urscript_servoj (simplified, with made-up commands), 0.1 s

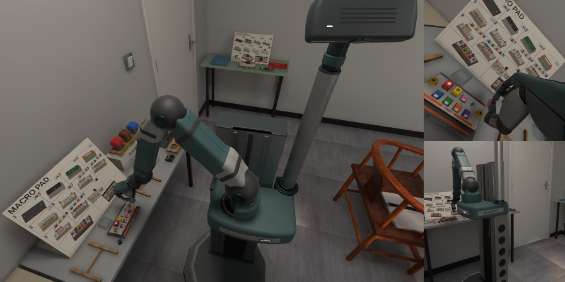R joints 94 37 123 -21 0, 36 -513 823, 0 -6 -100, -8 -100 6, 5, tips 18 33 106, 18 60 108, 7 45 63. Torso joints 617. Base. Camera 526 -6 1691, -74 -16 -65, -21 98 1
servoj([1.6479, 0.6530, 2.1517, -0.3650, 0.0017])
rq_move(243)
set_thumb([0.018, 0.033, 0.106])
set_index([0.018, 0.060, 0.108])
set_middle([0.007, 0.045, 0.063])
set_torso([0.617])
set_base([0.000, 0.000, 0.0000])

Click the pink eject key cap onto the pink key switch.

servoj([1.6492, 0.6530, 2.1514, -0.3646, 0.0018])
rq_move(255)
set_thumb([0.018, 0.041, 0.102])
set_index([0.019, 0.053, 0.105])
set_middle([0.007, 0.045, 0.062])
set_base([0.029, 0.000, -0.0020])
